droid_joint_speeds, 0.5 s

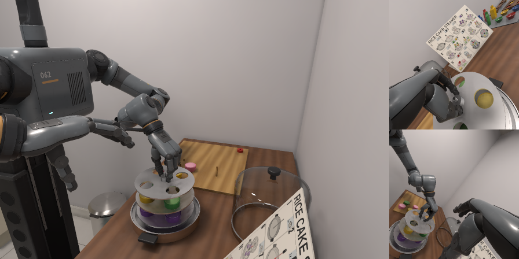R joints -7 46 35 130 109 -80 -34, 435 -290 332, 25 44 -86, 44 75 50, 96, tips 17 -13 122, 29 106 123, 6 107 125, -18 107 121. L joints 47 37 -68 123 23 -80 65, 479 -43 160, 2 1 -100, -91 41 -2, 12, tips 17 -26 124, 25 -63 126, 6 -45 63, -14 -43 56. Torso joints 761. Base. Camera 705 -627 544, -22 91 -35, 97 24 1

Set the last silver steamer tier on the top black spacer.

[0.00, 0.00, 0.00, 0.00, 0.00, 0.00, 0.00, 0.00, 0.000, 0.000, 0.000, 0.000, 0.000, 0.000, 0.000, 0.000, 0.000, 0.000, 0.000, 0.000, 0.01, 0.05, 0.06, 0.08, 0.07, -0.05, -0.02, 0.73, -0.001, 0.023, 0.000, 0.002, -0.027, 0.000, 0.000, 0.003, 0.011, 0.000, 0.001, 0.008, 0.000, 0.000, 0.000, 0.000]
